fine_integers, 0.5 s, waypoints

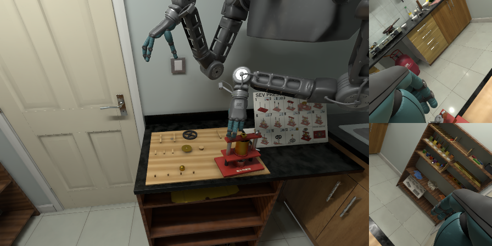R 411 -206 1342, 0 0 -100, 100 0 0, 96, tips 15 -12 123, 21 106 124, 4 106 125, -13 107 122. L 198 26 1069, 0 0 -100, -57 -82 0, 27, tips 15 -26 125, 24 -68 125, 6 -68 126, -10 -40 66. Base. Camera 576 505 1465, -29 -81 -51, -94 35 -2
41130,-20627,134179,-22214,-22214,28,9600,1494,-1204,12306,2111,10565,12424,395,10632,12532,-1255,10668,12163,19794,2648,106936,29959,-9369,-55,2696,1450,-2572,12450,2373,-6771,12505,603,-6766,12564,-992,-4020,6572,0,0,0

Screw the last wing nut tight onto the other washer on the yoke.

41164,-20594,134147,-22205,-22211,15,9600,1492,-1200,12307,2112,10562,12425,393,10631,12533,-1256,10666,12164,19981,2578,105136,29998,-9462,2,977,1426,-3082,12459,2375,-5669,12591,602,-5578,12573,-991,-4020,6582,-54,-1,-1
